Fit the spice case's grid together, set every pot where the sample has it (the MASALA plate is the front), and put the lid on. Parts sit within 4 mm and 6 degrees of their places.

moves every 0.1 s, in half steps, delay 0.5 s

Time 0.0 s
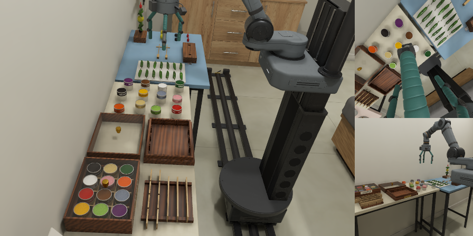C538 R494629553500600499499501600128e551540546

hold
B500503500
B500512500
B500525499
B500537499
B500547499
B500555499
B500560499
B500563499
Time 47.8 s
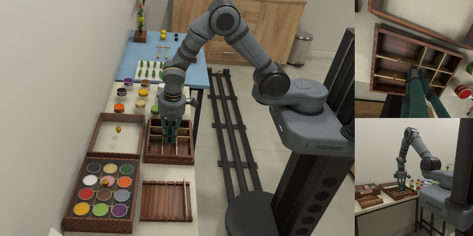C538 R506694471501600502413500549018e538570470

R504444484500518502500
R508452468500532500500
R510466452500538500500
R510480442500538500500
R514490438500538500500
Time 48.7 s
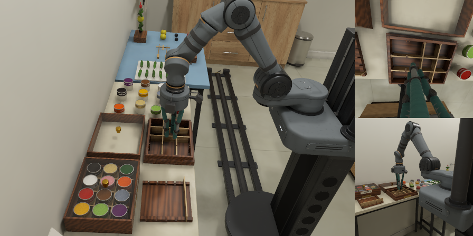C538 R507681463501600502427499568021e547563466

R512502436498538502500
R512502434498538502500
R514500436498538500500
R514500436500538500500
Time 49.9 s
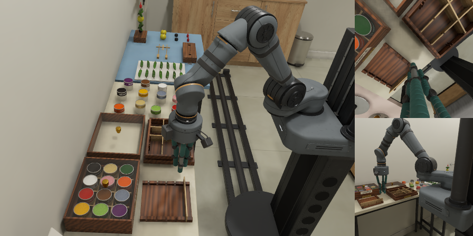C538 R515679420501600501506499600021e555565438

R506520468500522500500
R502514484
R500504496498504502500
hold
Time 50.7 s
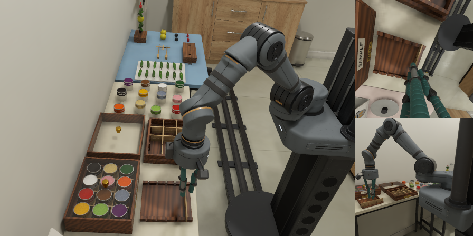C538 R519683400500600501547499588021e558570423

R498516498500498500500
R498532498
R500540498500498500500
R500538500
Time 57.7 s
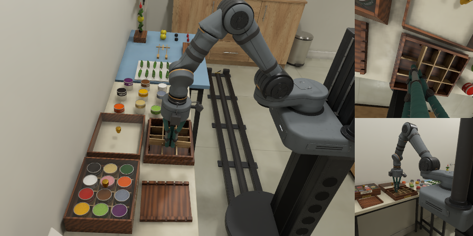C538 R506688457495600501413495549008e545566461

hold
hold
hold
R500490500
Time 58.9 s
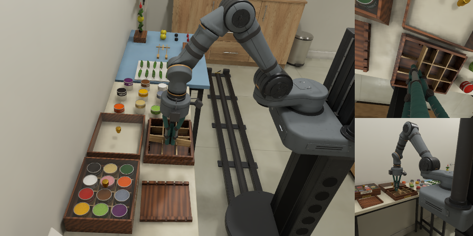C538 R506684458496600500413497549008e546564462

R502502500502500486500
R500504500
R500504500
R500504500
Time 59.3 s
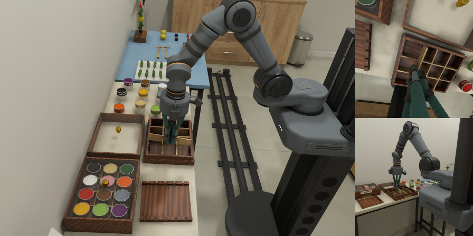C538 R506683458497600500413498549008e547564463

R500504500
hold
hold
hold
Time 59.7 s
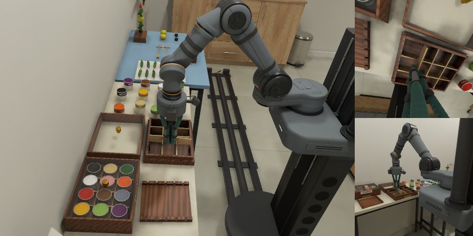C538 R506684458504600501413503549008e544566462

hold
hold
hold
hold
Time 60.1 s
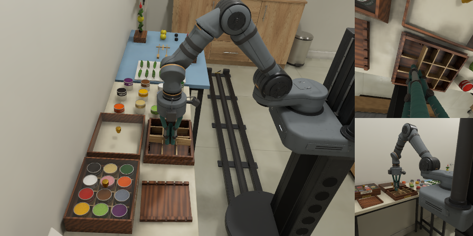C538 R506684458503600501413503549008e544566462

hold
R498502500502500498500
hold
R500502498502500496500
hold
R500502500500500498500
R500504500
R500508500
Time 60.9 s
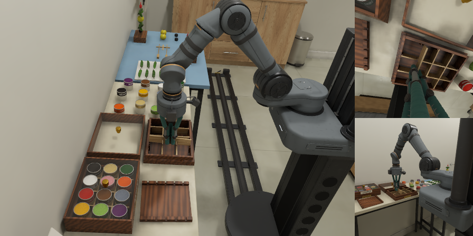C538 R506684458504600501413503549008e543567462

R500510500
R502510500
hold
R502504500
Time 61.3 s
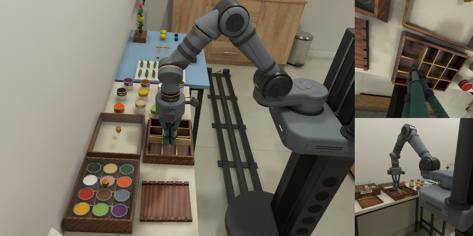C538 R506685457506600502413504549008e542568462

R500506500
R500510500
R498510500498500500500
R498510500
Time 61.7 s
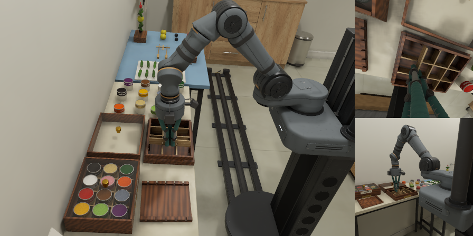C538 R506687457506600502413505549008e541569462

R498510500498500500500
R500510500
R500510500
R498508500500500498500
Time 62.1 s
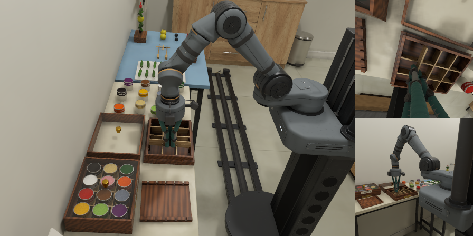C538 R506688457506600502413504549008e541569461

R498508500
R498506500500500498500
R498506500
R498506500500500498500
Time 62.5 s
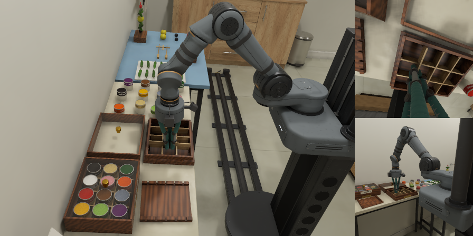C538 R506690457506600501413505549008e539570462

R500508500500500498500
R500508500500500498500
R500506500500500498500
hold
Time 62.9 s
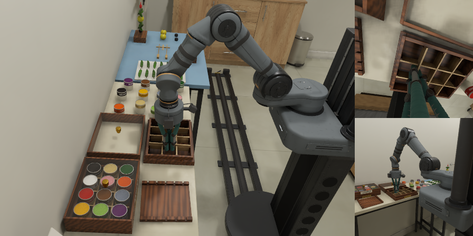C538 R506692457508600501413506549008e538572462

hold
R500500500500500500510
R500500500500500500509
hold
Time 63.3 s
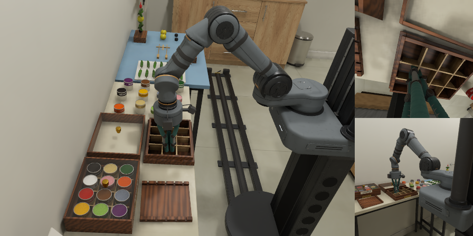C538 R506694457509600501413508549008e536573462

hold
hold
hold
hold
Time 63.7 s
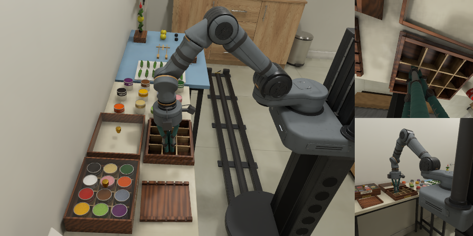C538 R506694457510600501413508549008e536574462

R500476500
R498450504500500500537
R492432524500502502500
R482428550
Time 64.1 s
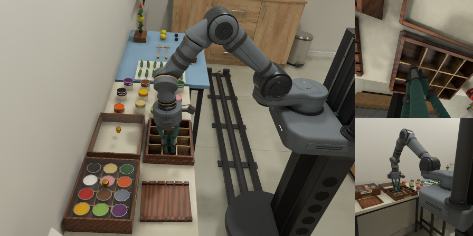C538 R506694457510600501413508549018e536574462

R472446576500502502500
R464472596502502504500
R460490604
R460498604500502502500
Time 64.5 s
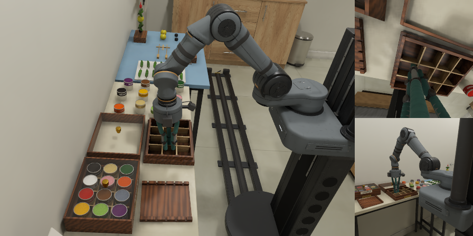C538 R506688458510600501413508549018e539571462

R460502604500502504500
R460502604
R460500604502502504500
R460500604502502506500
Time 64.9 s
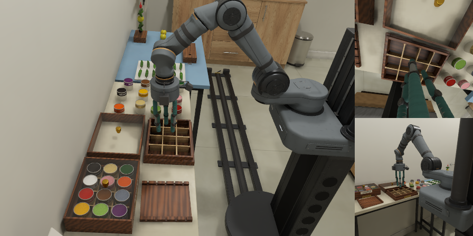C538 R500677473507600501414505551049e542566473

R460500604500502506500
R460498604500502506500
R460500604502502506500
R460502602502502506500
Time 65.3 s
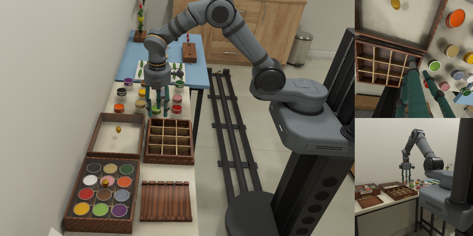C538 R492677495505600501414504551055e538571487

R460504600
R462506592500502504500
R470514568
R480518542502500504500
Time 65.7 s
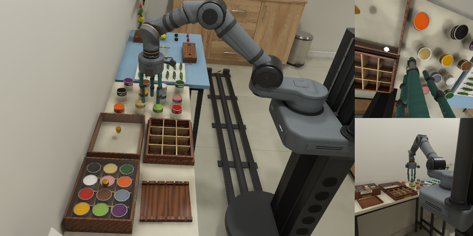C538 R483677518502600501415501553055e534578502

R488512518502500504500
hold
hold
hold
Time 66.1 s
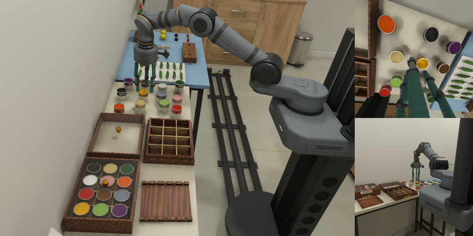C538 R475678540500600501416499554055e529592516

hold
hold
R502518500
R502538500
